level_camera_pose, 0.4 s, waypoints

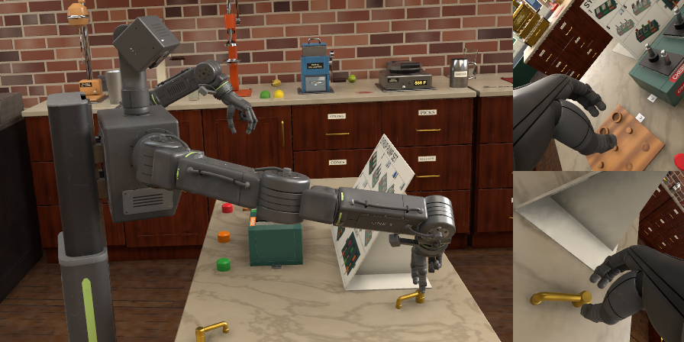R 317 607 1340, 0 100 0, 9 0 100, 29, tips 12 19 105, 20 60 106, 6 61 105, -8 34 56, -18 33 50. L -66 396 2037, 1 100 0, -96 0 27, 33, tips 12 -17 105, 20 -62 105, 5 -62 105, -8 -34 55, -18 -33 50. Base. Camera 1448, -1 25 97, 100 5 0
R579652585500600500509500600029t500500500i500500500m500500500r500500500l500500500 L484599759501600500404500527033t500500500i500500500m500500500r500500500l500500500 B500500500

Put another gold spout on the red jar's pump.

R579657585500600500510500600029i500499500 L484599759501600500404500527032i501500500r500500499l501500499
